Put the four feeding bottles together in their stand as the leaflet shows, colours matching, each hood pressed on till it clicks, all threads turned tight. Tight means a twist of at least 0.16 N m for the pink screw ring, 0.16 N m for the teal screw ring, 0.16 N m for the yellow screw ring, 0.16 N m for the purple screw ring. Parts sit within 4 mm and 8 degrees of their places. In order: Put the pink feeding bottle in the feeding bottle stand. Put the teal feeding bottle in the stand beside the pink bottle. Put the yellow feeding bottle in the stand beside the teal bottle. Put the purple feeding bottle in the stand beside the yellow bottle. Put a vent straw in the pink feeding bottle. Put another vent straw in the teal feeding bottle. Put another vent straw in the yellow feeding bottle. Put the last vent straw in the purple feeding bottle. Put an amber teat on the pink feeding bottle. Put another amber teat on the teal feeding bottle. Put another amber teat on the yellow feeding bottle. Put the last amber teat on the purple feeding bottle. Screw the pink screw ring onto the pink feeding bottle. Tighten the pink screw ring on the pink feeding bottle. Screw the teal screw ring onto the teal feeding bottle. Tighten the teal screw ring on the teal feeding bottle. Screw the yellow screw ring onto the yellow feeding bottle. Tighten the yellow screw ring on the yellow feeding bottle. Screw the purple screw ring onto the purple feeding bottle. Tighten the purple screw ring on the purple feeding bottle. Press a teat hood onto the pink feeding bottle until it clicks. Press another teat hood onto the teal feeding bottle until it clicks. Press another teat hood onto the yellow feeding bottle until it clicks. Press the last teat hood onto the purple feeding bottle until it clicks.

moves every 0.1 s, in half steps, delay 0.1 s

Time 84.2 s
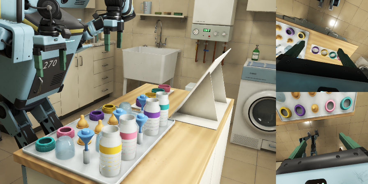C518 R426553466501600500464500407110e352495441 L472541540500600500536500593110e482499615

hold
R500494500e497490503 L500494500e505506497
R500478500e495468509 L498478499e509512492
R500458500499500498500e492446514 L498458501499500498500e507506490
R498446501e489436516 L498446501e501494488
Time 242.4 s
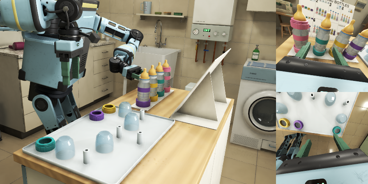C518 R446555439500600500495500400075e370508448 L517580566584518449448500415074e496541661

R446548422500474500500e463498518
R453568432500478500500e473500513
R463582448498482499500e485504508
R475590464498488501500e498506501
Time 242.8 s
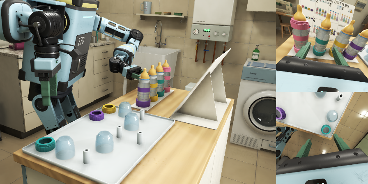C518 R436568424500600501512501401075e364508451 L517580566584518449448500415074e496540661

R485584479498494501500e505506497
R494560492498496499500
R498540499 L500500500
R500518500
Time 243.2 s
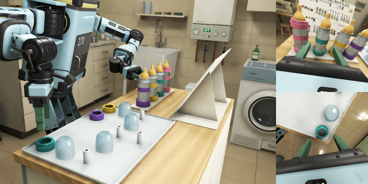C518 R434583421500600500515500401075e365509451 L517580566584518449448500415074e496541661

hold
R500500500
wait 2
R500518500
R500538500
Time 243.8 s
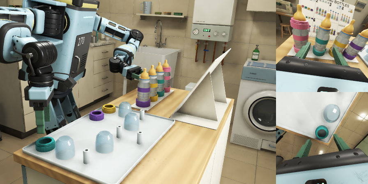C518 R434585421500600500515500401075e365509450 L517580566584518449448500415074e496540661

R500554500
R500560500
R500552500e512512493
R499536502
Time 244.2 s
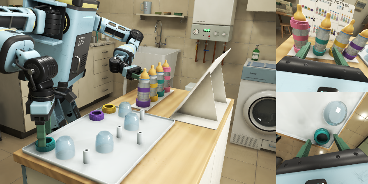C518 R434596421500600500515500401075e369510449 L517580566584518449448500415074e496540661

R500516500
hold
hold
R500500500500500500460
R500500500500500500460
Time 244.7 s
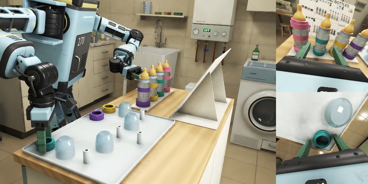C518 R434599421500600500515500401075e369511448 L517580566584518449448500415074e496540661

R500500500500500500460
R500500500500500500460
R500500500500500500490
R500500500500500500490
R500500500500500500490
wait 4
R500482500 L512504493
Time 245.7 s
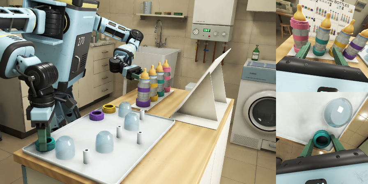C518 R434599421500600500515500401057e369511448 L517580566584518449448500415074e496540661

R501460502500498500500 L527508485
R506430508500494500500 L540508478
R514410517502488501500 L547510474
R523404530502480501500e488496507 L548510472e505492476
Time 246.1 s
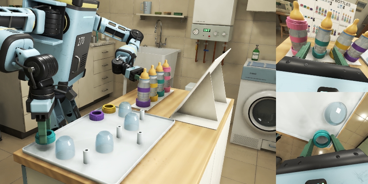C518 R435587422501600499518499402057e366509450 L523581562584517449448500415074e496540658

R531410543502470501500e498500501 L543510473e505492474
R542424556500458500500e512500495 L535506481
R551436569502450501500e524500488 L525504486
R556450579502444501500e537504482 L512502495
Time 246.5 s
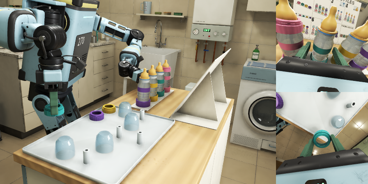C518 R442569432501600500543499410057e368509449 L532583557584518449448500415074e497540653

R559462584502440501500e546506478 L502498499500502500460
R560476586502438501500 L500502500500502500460
R562484587502436501500 L500504500500500500460
R562484587500436500500 L500498500501500498460
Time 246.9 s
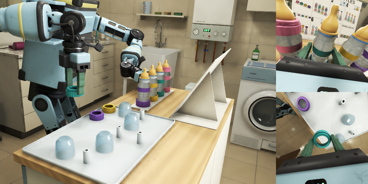C518 R454562451500600500578500438057e380510444 L533583556584518448447500415057e497540653

R561486589500436500500 L500498500500500500490
R561486589502436501500 L500500500500500500490
R561486589502438501500 L500500500500500500490
R561486589502438501500 L500500500
